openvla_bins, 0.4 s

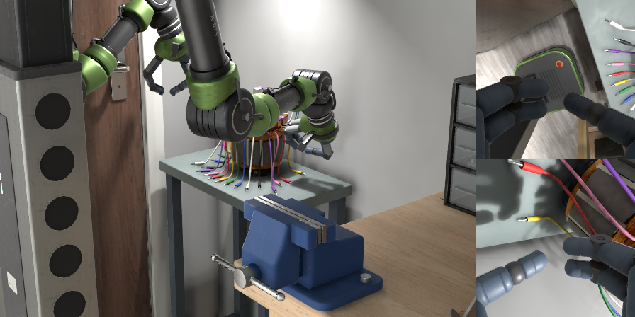R 155 -25 1937, -28 41 87, -81 -58 1, 14, tips 0 -16 129, 12 15 131, -12 15 131. L -175 -156 1927, -18 94 28, 97 13 18, 13, tips 0 16 130, 12 -14 131, -12 -14 131. Base. Camera 672, -1 -95 -32

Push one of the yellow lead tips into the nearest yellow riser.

126 136 137 108 66 60 28 128 128 128 128 128 128 128 128 128 128 128 128 128 128 128 27 128 128 128 128 128 128 128 128 128 128 128 128
